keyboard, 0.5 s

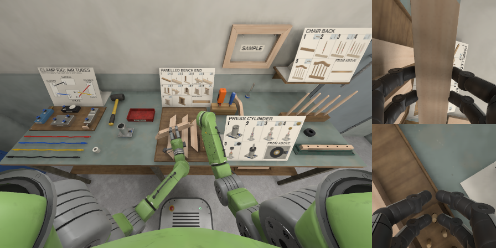R 148 700 453, 21 91 35, 86 0 -50, 4, tips 18 -10 146, 18 10 146, -18 12 148, -18 -11 148. L -74 673 435, -21 8 98, -15 -99 5, 37, tips 18 25 145, 18 -27 146, -18 -27 146, -18 26 146. Base. Head 0 54. Camera 774, 0 81 59, 100 0 0

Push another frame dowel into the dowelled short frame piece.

R> a65 r84 w46 k17 e13 j27 middle 0 -1 0 ring 0 1 -1 L> w1 x15
